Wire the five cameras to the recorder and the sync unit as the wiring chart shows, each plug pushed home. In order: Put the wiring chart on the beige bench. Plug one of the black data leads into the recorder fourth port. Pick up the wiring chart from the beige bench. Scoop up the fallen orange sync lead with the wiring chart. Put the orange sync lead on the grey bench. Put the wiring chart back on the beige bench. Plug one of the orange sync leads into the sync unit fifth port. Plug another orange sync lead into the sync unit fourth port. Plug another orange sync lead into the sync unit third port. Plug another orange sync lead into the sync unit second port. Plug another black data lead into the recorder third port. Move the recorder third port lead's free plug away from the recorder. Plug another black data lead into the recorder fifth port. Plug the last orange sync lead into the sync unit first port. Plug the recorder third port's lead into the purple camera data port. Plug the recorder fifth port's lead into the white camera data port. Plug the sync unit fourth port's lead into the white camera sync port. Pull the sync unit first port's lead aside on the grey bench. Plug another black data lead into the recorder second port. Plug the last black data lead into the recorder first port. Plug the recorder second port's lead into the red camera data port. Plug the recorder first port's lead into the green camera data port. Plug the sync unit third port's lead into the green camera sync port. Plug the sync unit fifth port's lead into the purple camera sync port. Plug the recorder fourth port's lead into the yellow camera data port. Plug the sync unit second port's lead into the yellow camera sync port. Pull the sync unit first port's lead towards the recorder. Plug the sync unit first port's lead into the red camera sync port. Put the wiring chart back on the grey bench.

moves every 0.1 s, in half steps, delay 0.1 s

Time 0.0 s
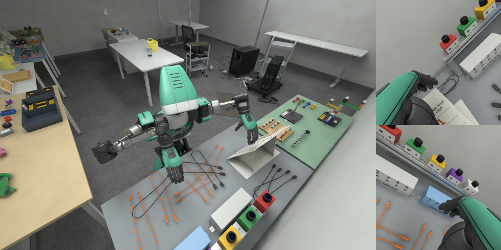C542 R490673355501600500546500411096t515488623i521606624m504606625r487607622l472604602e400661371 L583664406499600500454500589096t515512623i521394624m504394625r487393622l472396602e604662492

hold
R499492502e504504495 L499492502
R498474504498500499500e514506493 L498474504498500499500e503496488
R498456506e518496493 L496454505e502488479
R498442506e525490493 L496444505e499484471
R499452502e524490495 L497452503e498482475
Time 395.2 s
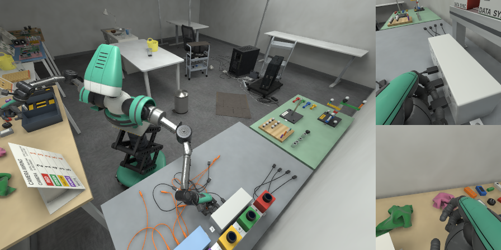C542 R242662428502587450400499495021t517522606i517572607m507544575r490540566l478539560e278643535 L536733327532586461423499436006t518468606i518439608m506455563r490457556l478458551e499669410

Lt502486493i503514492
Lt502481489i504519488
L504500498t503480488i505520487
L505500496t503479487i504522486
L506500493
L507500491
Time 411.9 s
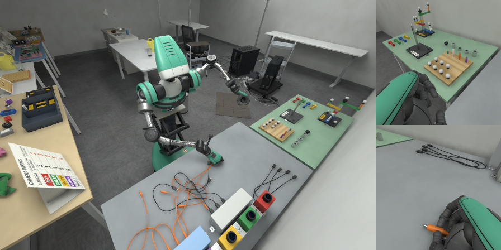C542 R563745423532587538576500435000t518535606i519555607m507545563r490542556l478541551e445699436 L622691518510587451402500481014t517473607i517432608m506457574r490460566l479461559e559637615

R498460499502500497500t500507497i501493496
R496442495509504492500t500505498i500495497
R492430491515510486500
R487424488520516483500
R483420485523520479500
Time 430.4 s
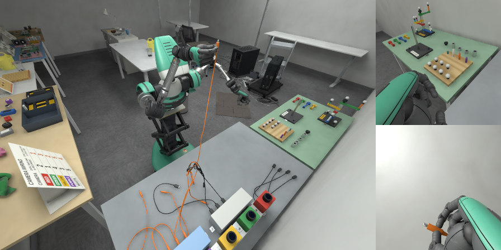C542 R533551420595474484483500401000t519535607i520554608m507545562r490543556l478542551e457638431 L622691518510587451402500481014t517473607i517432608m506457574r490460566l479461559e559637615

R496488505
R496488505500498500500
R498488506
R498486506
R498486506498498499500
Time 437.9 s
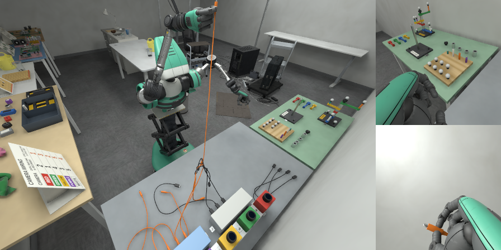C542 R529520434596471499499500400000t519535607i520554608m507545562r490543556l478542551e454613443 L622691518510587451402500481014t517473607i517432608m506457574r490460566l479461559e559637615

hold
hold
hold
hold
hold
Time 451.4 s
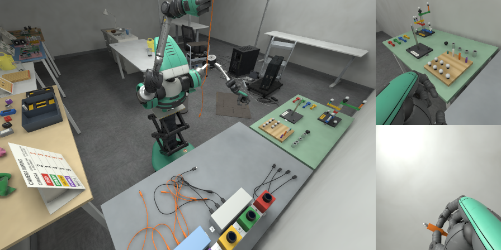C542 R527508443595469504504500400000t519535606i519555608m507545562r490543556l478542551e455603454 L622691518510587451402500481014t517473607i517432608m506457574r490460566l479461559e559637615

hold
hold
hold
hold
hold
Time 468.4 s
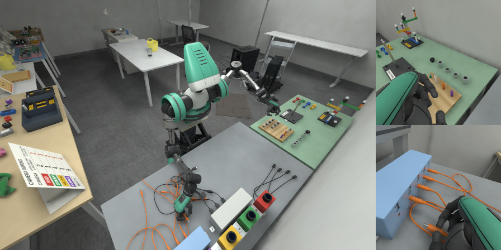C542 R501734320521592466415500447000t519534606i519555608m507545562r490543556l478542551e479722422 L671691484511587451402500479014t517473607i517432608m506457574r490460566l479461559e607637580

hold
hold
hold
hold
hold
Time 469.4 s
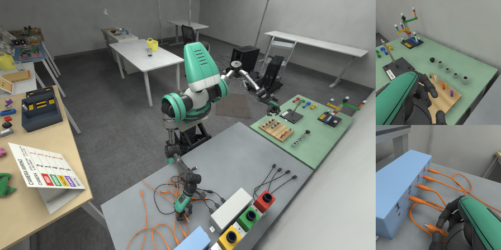C542 R501734320521592466415500447000t519534607i519554608m507545562r490543556l478542551e479722422 L671691484511587451402500479014t517473607i517432608m506457574r490460566l479461559e607637580

hold
hold
hold
hold
hold
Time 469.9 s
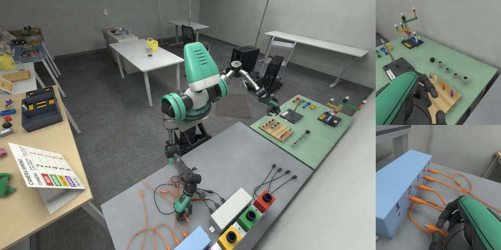C542 R501734320521592466415500447000t519534607i519554608m507545562r490543556l478542551e479722422 L671691484511587451402500479014t517473607i517432608m506457574r490460566l479461559e607637580

hold
hold
R510498483506500502500t500506498i501494497m500500501
R519498465511500506500t500507497i501493496
R524496455511500508500t500508496i501492495
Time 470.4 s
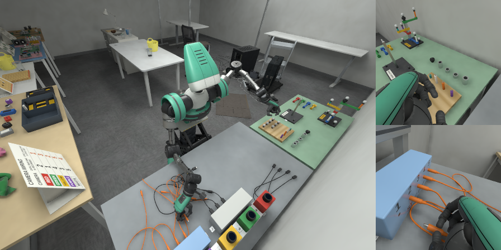C542 R502734319521592467415500447000t519534607i519554608m507545562r490543556l478542551e479721421 L671691484511587451402500479014t517473607i517432608m506457574r490460566l479461559e607637580

R523498460510498507500t501508496
R520496470t501510495i502491494
R515496481502500501500t501508496i502492495m500500499
R507498490t501507497i502493496
R502500497500500500500
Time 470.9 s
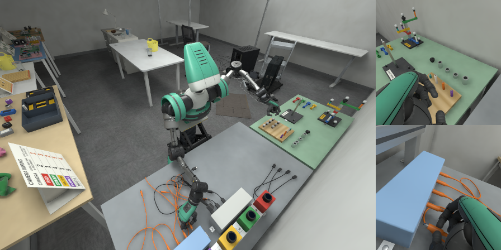C542 R507734310517595474416500446000t519535606i519554608m507545563r490543556l478542551e486714411 L671691484511587451402500479014t517473607i517432608m506457574r490460566l479461559e607637580

hold
Ri500492495
hold
hold
R500498500502500501500
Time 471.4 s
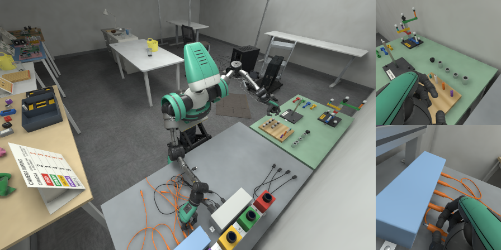C542 R507734310517595474416500446000t519535607i519554608m507545562r490543556l478542551e486713411 L671691484511587451402500479014t517473607i517432608m506457574r490460566l479461559e607637580

R498498499505500504500
R498498499506500505500
R498500499508500503500
R498498499506500502500
hold
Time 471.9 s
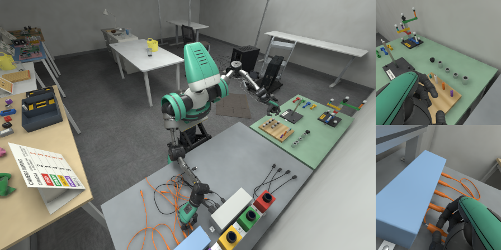C542 R507734310514596478416500446000t519535607i519554608m507545562r490543556l478542551e487712409 L671691484511587451402500479014t517473607i517432608m506457574r490460566l479461559e607637580

hold
R500500500
hold
hold
hold
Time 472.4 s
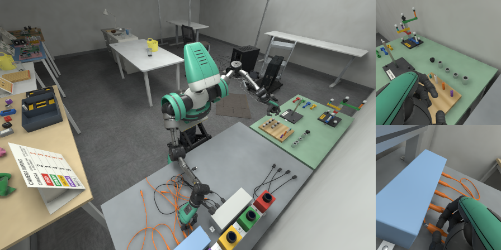C542 R507734310514597479416500446000t519535607i519554608m507545562r490543556l478542551e487711409 L671691484511587451402500479014t517473607i517432608m506457574r490460566l479461559e607637580

R502500501502500501500
R504500501
R506500499502500501500
R505500496
R504500495
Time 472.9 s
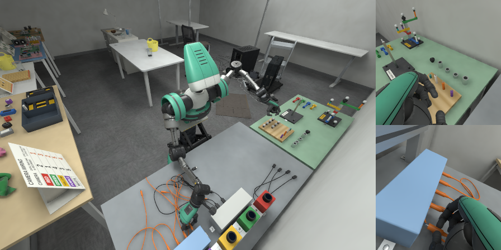C542 R508734310513597480416500446000t519535607i519554608m507545562r490543556l478542551e488711409 L671691484511587451402500479014t517473607i517432608m506457574r490460566l479461559e607637580

R504498495
R502498497
R502500497
R502500497t500508497
hold
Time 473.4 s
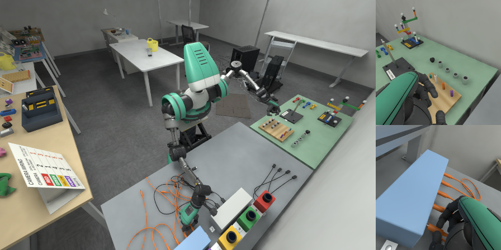C542 R508734309513597480416500446000t519535607i519554608m507545562r490543556l478542551e489710408 L671691485511587451402500479014t517473607i517432608m506457574r490460566l479461559e607637580

Rt500509496i502490494
Rt501511495i502489493
Rt502512493i503488491
Rt502518489i503482486m500500501
R501500498t503521487i503480484
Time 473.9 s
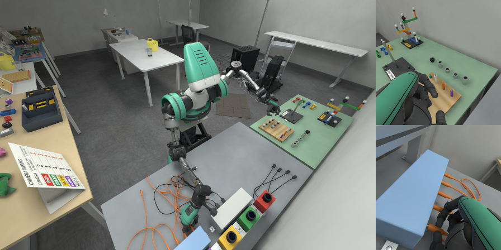C542 R508734309513597480416500446000t518535607i520555609m507545562r490543556l478542551e489710408 L671691484511587451402500479014t517473607i517432608m506457574r490460566l479461559e607637580

R501502496i505479484
R503502492i505479483
R506500492t503521487
R509498492
R510500490
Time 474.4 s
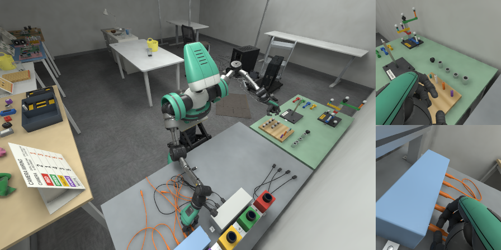C542 R509734308513597480416500446000t517536606i519554608m507545563r490543556l478542551e489709407 L671690485511587451402500479014t517473607i517432608m506457574r490460566l479461559e607637580

R511500488
R512500487
R514498485
R515498486
R512500491
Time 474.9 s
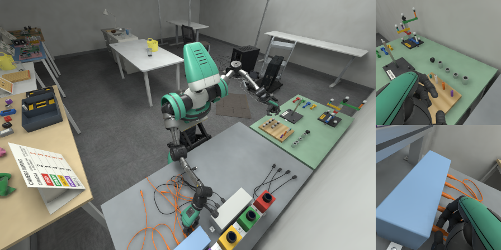C542 R510734307513597480416500446000t516536606i519555608m507545563r490543556l478542551e490708406 L671690485511587451402500479014t517473607i517432608m506457574r490460566l479461559e607637580

hold
hold
hold
R509500494t505517491i504482487
R508500496t502507497i501492496
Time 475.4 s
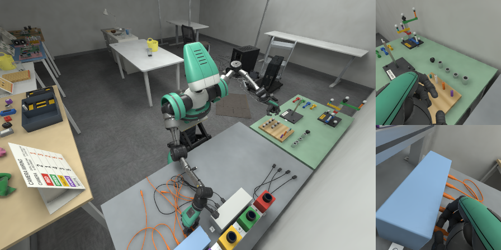C542 R510734307513597480416500446000t515536606i519555608m507545563r490543556l478542551e491707406 L671690485511587451402500479014t517473607i517432608m506457574r490460566l479461559e607637580

R507500498t500499500i500500501
R504500501i500501500
R503500502t500497500i500501499
R500496507t500497500i500501499
R496480512t500494501i499505499m500500501r500499501l500500501e490502500
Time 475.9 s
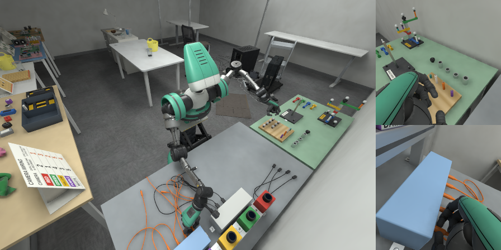C542 R511734307513597479416500446001t515535606i518557609m507545563r490543556l478542551e490708406 L671691485511587451402500479014t517473607i517432608m506457574r490460566l479461559e607637580

R491464516t501495501i499508498m500499505r500498503l501498503e488502499
R484446521t502497500i499507498m500498507r500497505l501497504e488502499
R479436527i500503500m499499508r500498506l500499504e488504499
R473420535m499500506r500499504l500499502
R469410541i500498500l500500502
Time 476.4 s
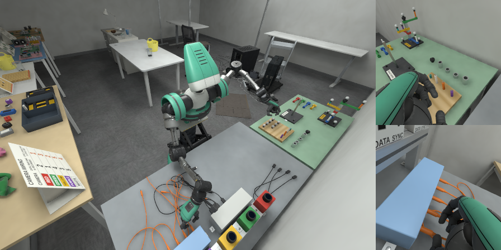C542 R508724311513597480416500446010t516529606i517566607m507543570r490540561l479539555e488709406 L671691485511587451402500479014t517473607i517432608m506457574r490460566l479461559e607637580

R463406549t501500500m500500502r500500502
R456412555r500500502l500500503
R456432557502500501500r500500502l500500502
R459454554r500500502e493512512
R473478535l501500501e505512514
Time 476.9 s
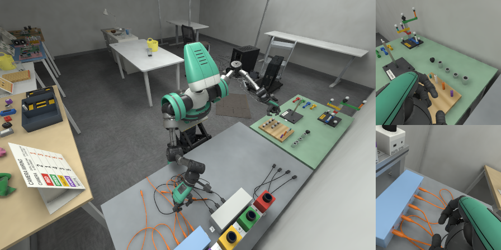C542 R498703323513597479416500446009t518529606i518564608m506543574r490540565l478539558e483710406 L671691484511587451402500479014t517473607i517432608m506457574r490460566l479461559e607637580

hold
R499500502
R498500499
hold
hold
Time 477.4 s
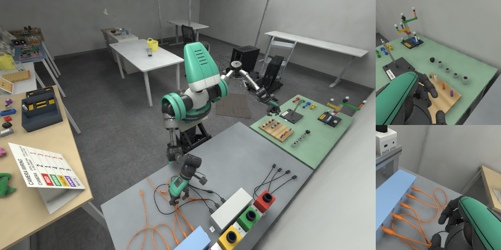C542 R495701328513597480416500446009t518530606i518564608m506543574r490540566l479539559e483711408 L671691484511587451402500479014t517473607i517432608m506457574r490460566l479461559e607637580

hold
hold
hold
B497502500
B490505500
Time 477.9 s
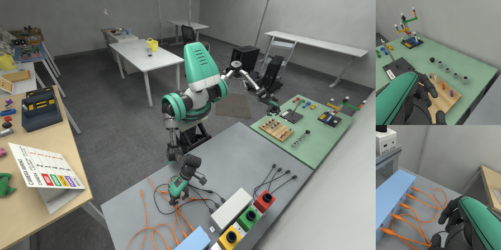C542 R495701328513597480416500446009t518530606i518564608m506543574r490540566l479539559e483711408 L671691484511587451402500479014t517473607i517432608m506457574r490460566l479461559e607637580

B480510500
B470515500
B462520500
B455523500
B450526499
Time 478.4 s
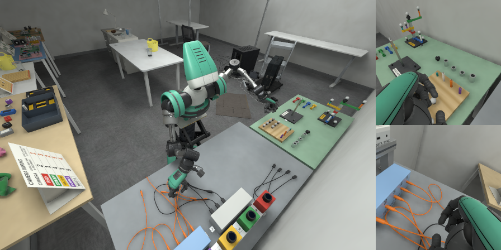C542 R493701339513597480416500446009t518530606i518564608m506543574r490540566l479539559e481711420 L669691496511587451402500479014t517473607i517432608m506457574r490460566l479461559e605637592

B446528499
B444529500
B445528500
B447527500
B452525499
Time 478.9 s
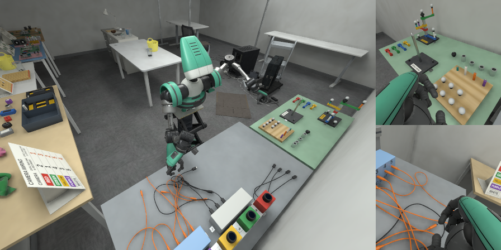C542 R488700369513597480416500446009t518530606i518564608m506543574r490540566l479539559e476711450 L664691526511587451402500479014t517473607i517432608m506457574r490460566l479461559e600637621

B457522500
B465518500
B474513500
B484508500
hold
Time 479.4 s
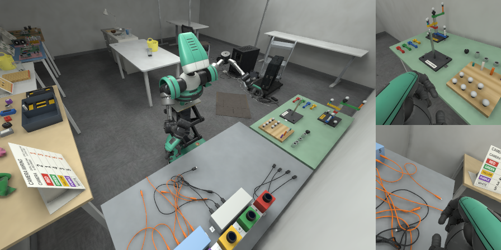C542 R483700392513597479416500446009t518530606i518564608m506543574r490540566l479539559e472711472 L660690548511586451402500479014t517473607i517432608m506457574r490460566l479461559e596637643

hold
hold
hold
hold
hold
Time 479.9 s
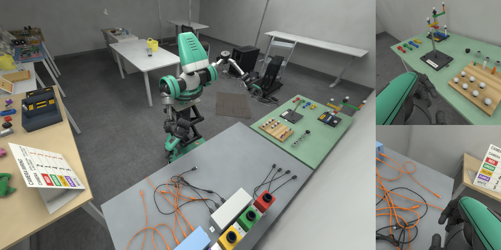C542 R483701392513597480416500446009t518530606i518564608m506543574r490540566l479539559e472711473 L660691549511587451402500479014t517473607i517432608m506457574r490460566l479461559e595637645

hold
hold
hold
R507494498497496500500
R519484492494490501500
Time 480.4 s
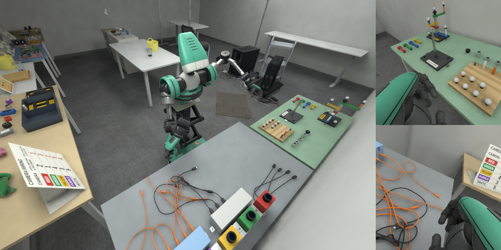C542 R483701393513597480416500446009t518530606i518564608m506543574r490540566l479539559e472711473 L660691549511587451402500479014t517473607i517432608m506457574r490460566l479461559e595637645

R536470485490480503500e495486486
R554456478488470506500e490480477
R572444474484460508500e486474472
R589436475481450508500e489468469
R606430480477442510500e483462467
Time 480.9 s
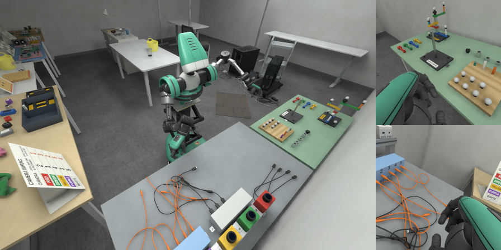C542 R494692388514596474428492431009t518530606i518564608m506543574r490540566l479539559e471708469 L660691549511587451402500479014t517473607i517432608m506457574r490460566l479461559e595637645

R618430489478434513500e479458464
R627438501477430518500e475452464
R632448512478426519500e471448463
R630464523482426521500e467442465
R620486533488426523500e461438465
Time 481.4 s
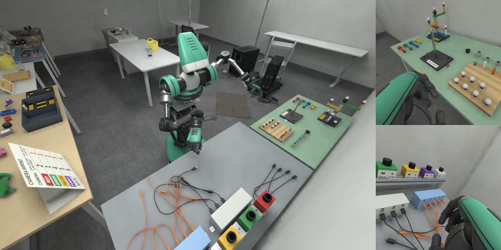C542 R523676386517592465477470408009t518530606i518564608m506543574r490540566l479539559e466696460 L660691549511587451402500479014t517473607i517432608m506457574r490460566l479461559e595637645

R603508540492428524500e455436471
R581534542499430524500e448436476
R557552541506436522500e443434482
R529568537514446518500e438434489
R501578531520454513500e436438495
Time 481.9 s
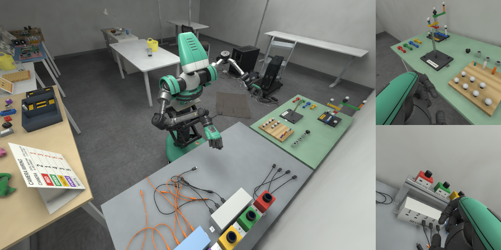C542 R547680395516594471539467414009t518530606i518564608m506543574r490540566l479539559e456680453 L660691549511587451402500479014t517473607i517432608m506457574r490460566l479461559e595637645

R479582524526464509500e433442502
R460580517530472503500e434446508
R446574509532482497500e435452513
R433568502533492493500e437458517
R428558499532500487500e439466521
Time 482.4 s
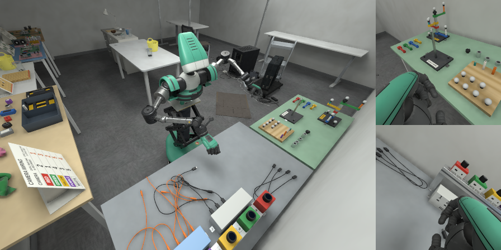C542 R542699402515599496564487424009t518530606i518564608m506543574r490540566l479539559e440666453 L660691549511587451402500479014t517473607i517432608m506457574r490460566l479461559e595637645

R426548495530506483500e441474525
R428540493527512481500e445480526
R431532488524514481500e454484525
R437528487519516482500e459488524
R444522488516516482500e467492520
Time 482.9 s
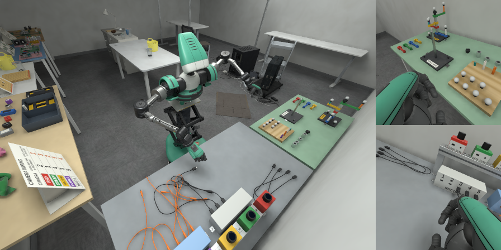C542 R525711401529594518559497419009t518530606i518564608m506543574r490540566l479539559e427660459 L660691549511587451402500479014t517473607i517432608m506457574r490460566l479461559e595637645

R454518491514516485500e469496521
R463514489511514488500e478498516
R473508492507510490500
R484506495505506494500
R493502500
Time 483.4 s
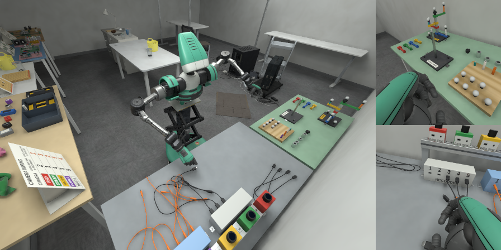C542 R515715398543587523548500412009t518530606i518564608m506543574r490540566l479539559e420658464 L660690549511587451402500479014t517473607i517432608m506457574r490460566l479461559e595637645

hold
hold
R500500500
hold
R500514500t499495501i499505500
R500542500
